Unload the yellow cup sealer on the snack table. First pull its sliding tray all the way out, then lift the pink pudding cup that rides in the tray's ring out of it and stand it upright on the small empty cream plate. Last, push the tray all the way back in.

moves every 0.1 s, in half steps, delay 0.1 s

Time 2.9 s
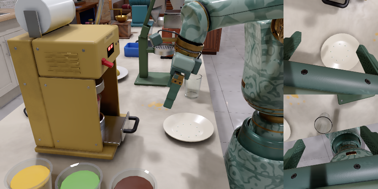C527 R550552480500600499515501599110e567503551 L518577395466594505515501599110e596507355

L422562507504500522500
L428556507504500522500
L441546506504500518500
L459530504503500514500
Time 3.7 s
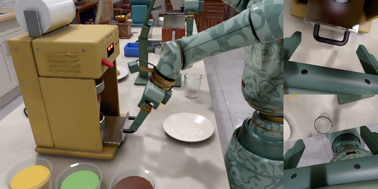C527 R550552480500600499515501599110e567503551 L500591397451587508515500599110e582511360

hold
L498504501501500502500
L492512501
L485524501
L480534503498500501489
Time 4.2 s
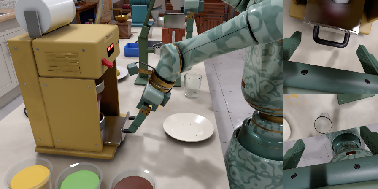C527 R550552480500600499515501599110e567503551 L498594397450586508515500599110e580512361

L480536505
L484526503
L492516501
hold
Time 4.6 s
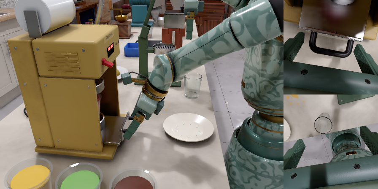C527 R550552480500600499515501599110e567503551 L494601398450586507515501599099e574513364

L500500500
L500498500501500502469
hold
hold
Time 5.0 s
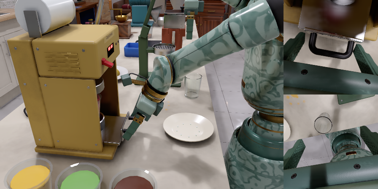C527 R550552480500600499515501599110e567503551 L494601398450586508516500599081e574513364

L501498497500500500500
hold
L508498497
L520498495
L542498492
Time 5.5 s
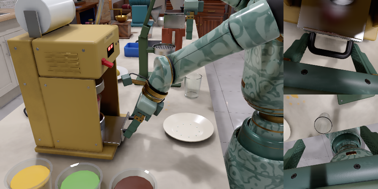C527 R550552480500600499515501599110e567503551 L495601398449586508515500599081e575514363

L564498488
L579498484e580542446
L589496481e604574440
L579496484e614632444
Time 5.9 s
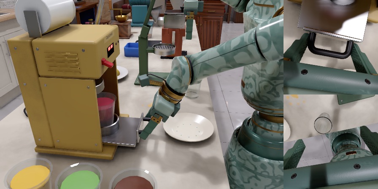C527 R550552480500600499515501599110e567503551 L510601395449586507515501599081e591523352

L559496494502502499500e604672469
L548496498e583662496
L544498497
L551498494
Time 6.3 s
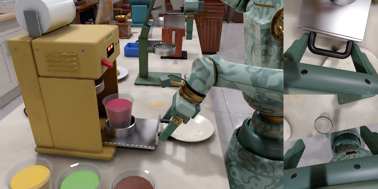C527 R550552480500600499515501599110e567503551 L521601393449586507515501599081e609553349

R504498501 L556496495
L551496494
L539496497
R503498501 L525496499
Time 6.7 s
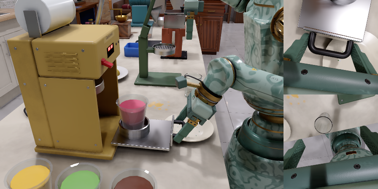C527 R550552480500600499515501599110e567503551 L531601392450586507515501599081e621562351

hold
R503498501 L507498502
hold
L507498502502500499529
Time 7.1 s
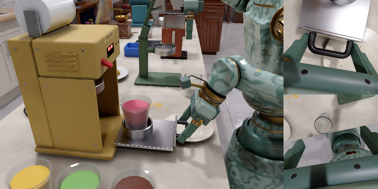C527 R550552480500600499515501599110e567503551 L531601392449586507515501599081e622563352

hold
hold
hold
hold
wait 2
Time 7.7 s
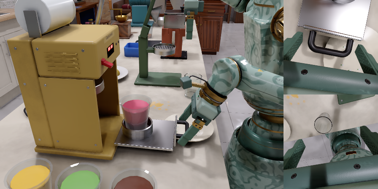C527 R550551480500600499515501599110e567503551 L532601392450586508515500599110e623563352

L499492503
L501478502499502498500
L498458501498500494500
L492442501499500492500
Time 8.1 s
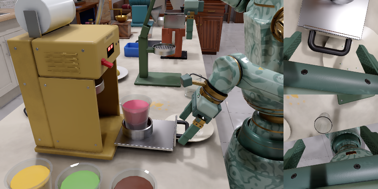C527 R550552480500600499515501599110e567503551 L532598392451587508516500599110e620560350

L473438503499500490500
L451444507498500488500
L434452511497500486500
L424458512499500485500
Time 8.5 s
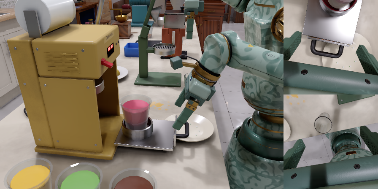C527 R550552480500600499515501599110e567503551 L525586393458591506516500599110e604540348

L423462510500500487500
L427466511499500490500
L442472510499500492500
L460480506498500494500
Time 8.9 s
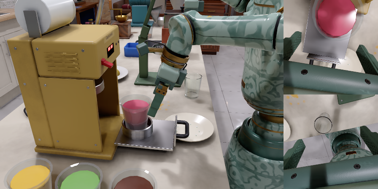C527 R550552480500600499515501599110e567503551 L509578396467594505516500599110e587517356

L478490504
L492496503
hold
hold
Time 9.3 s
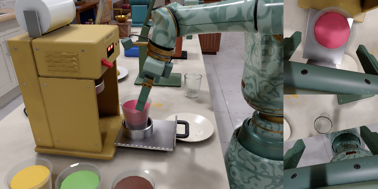C527 R550552480500600499515501599110e567503551 L504576397469595505515500599110e584514358

hold
hold
L501498497
hold
L502498499
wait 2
L494510502501500497500
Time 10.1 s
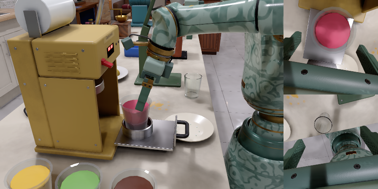C527 R550552480500600499515501599110e567503551 L504576396468595505515500599110e584514358

L485524505
L475538507
L473544508500500500497
L477540506500500500496e471510515
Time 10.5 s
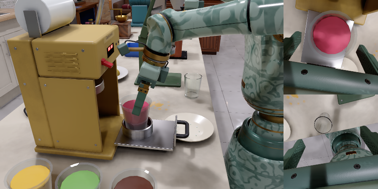C527 R550552480500600499515501599110e567503551 L500582397470595505516500599110e578513361

L482528504500500500497
L490514501
L496504501501500502497
hold
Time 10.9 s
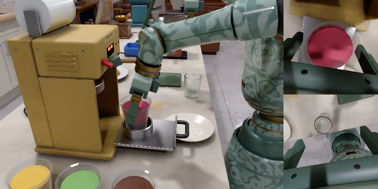C527 R550552480500600499515501599110e567503551 L497587398470595505516500599101e575515363

L502498499500500500497
hold
L502498499500500500497
hold
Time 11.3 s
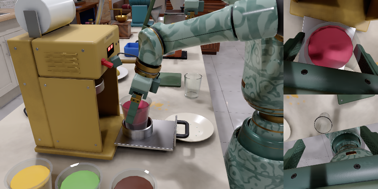C527 R550552480500600499515501599110e567503551 L497587398470595505516500599095e575515363

L503498501500500500497
hold
L500498500500500500497
hold
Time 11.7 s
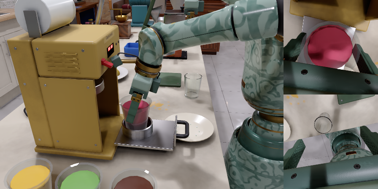C527 R550552480500600499515501599110e567503551 L497587398470595505516500599090e575515363

L500500500500500500497
hold
L502498499
L502488499
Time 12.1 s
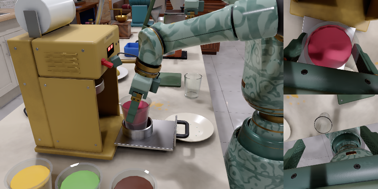C527 R550552480500600499515501599110e567503551 L497587398470595505516500599088e575515363

L500472500
L501452502
L503440503
L517450507500494500500
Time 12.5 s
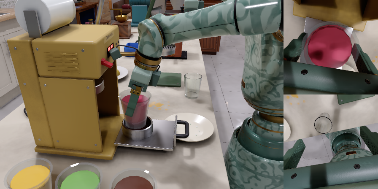C527 R550552480500600499515501599110e567503551 L497579398470595505516499599088e577512363

L533466509500488500500
L555482517500482500500
L575492524500476500500e537502478
L589498528499470498500e538510476
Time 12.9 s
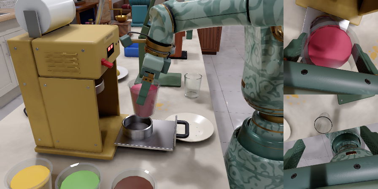C527 R550552480500600499515501599110e567503551 L508575401469595501503500600088e583510359

L595500528499466498500e536504481
L597500529499466498500e529500487
L596500530499468498500
L586504527499472498500
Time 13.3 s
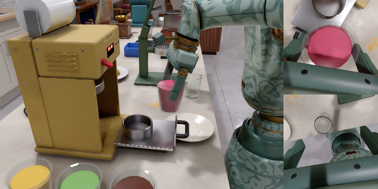C527 R550552480500600499515501599110e567503551 L528575407470595493478500598088e590511356

L571508521499476498500
L552510515499482498500
L536508511502488499500
hold
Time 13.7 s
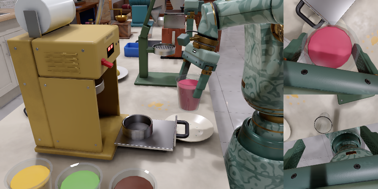C527 R550552480500600499515501599110e567503551 L539577411471595489465500594088e592509356

L507500502500498500500
L503498501
L501498502499500498500
hold
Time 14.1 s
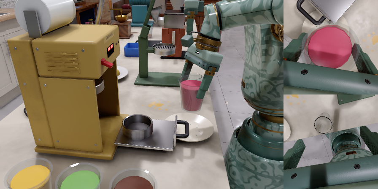C527 R550552480500600499515501599110e567503551 L540577411471595489464500593088e591509356

hold
L502496499
hold
L503504501
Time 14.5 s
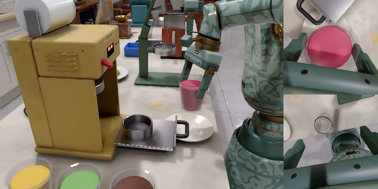C527 R550552480500600499515501599110e567503551 L540577411472595489464500593088e591509356

L501516502e493512498
L501534502
L503550501
L503558501501500502500
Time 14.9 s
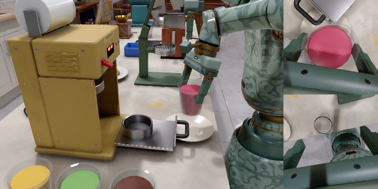C527 R550552480500600499515501599110e567503551 L540585411472595489464500593088e589511356

L503556501
L503546501
L503532501
L501518502500500500522
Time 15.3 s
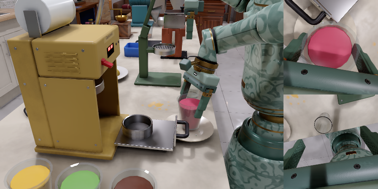C527 R550552480500600499515501599110e567503551 L540595411471595489464500593088e585514357

L500506500
hold
hold
hold
hold
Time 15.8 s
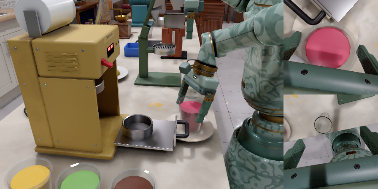C527 R550552480500600499515501599110e567503551 L540596411471595489464500593110e584514358

L503484501e510502492
L504466501
L506448500500502500500
L508440497500504500460
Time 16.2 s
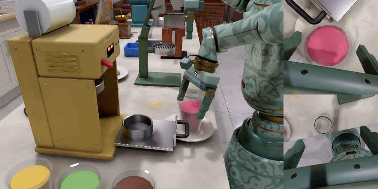C527 R550552480500600499515501599110e567503551 L540590411471595490465499594110e588514356

L505454483500510500460
L502476470499518498460
L501492455499526498460
L499500449499534498460e560686477
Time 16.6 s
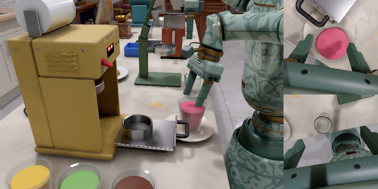C527 R550552480500600499515501599110e567503551 L541583405471595493476500597038e599528349

L499506449499538498462e551680501
L501508442497534497500e544630516
L501506444497532497500
L503504448499530496500
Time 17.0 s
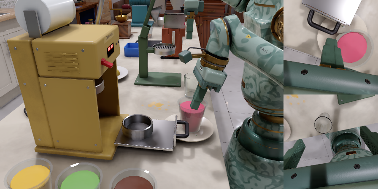C527 R550552480500600499515501599110e567503551 L541584394472596501503500600000e608559351

L502504459499522496500
L501504472497514499500
L502502487497508499500
hold
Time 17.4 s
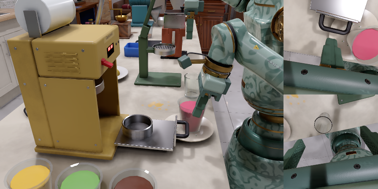C527 R550552480500600499515501599110e567503551 L541585388474597504516500599000e611564353

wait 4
L500498500
hold
hold
L501498502
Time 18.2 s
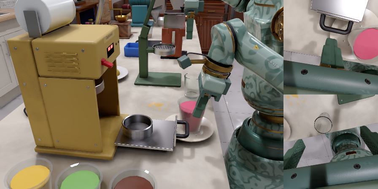C527 R550552480500600499515501599110e567503551 L541585388475597504516500599000e611563353

hold
L500502500
L500516500
L502536499
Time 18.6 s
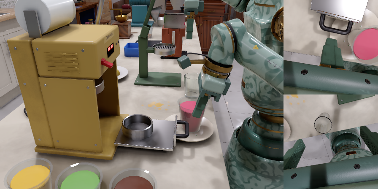C527 R550552480500600499515501599110e567503551 L541587388475597504516500599000e611564353

L501558497e516562528
L499570496501498502500
L489562500
L479544501
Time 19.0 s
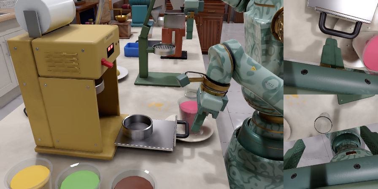C527 R550552480500600499515501599110e567503551 L540600387474596504515499599000e615578360

L460524506e466518517
L438508510e440504511
L417502511e421496511
L409498511e416498520
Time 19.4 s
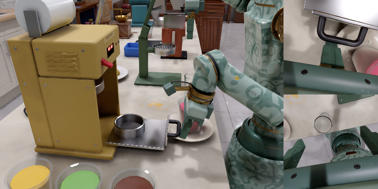C527 R550552480500600499515501599110e567503551 L528604389475597504515500599000e604579362

L405496513e413502531
L407496514e417506540
L414496514e425508546
L424496512e435506544
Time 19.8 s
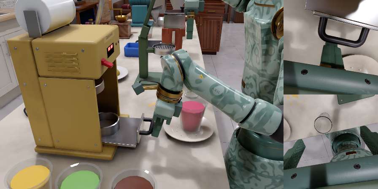C527 R550552480500600499515501599110e567503551 L509604392475597504515500599000e586580370

L441496508
L462496505
L482496502
hold
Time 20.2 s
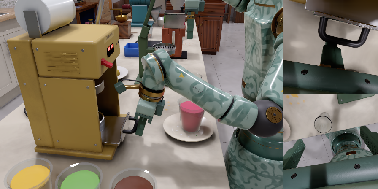C527 R551551480499600499515501599110e567503551 L501604393476597504515500599000e579580375

hold
L498488501
L513476500501500504540
R500500500 L528454496501500504540
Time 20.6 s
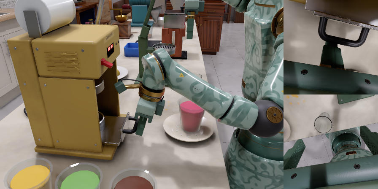C527 R550552480500600499515501599110e567503551 L502602393475597504516500599000e580579374

L538434495501500502540
R504498499 L534422494500500500540e507448459
R502500499 L526420495500500500540e500444464
L518436498500500500540e499452473
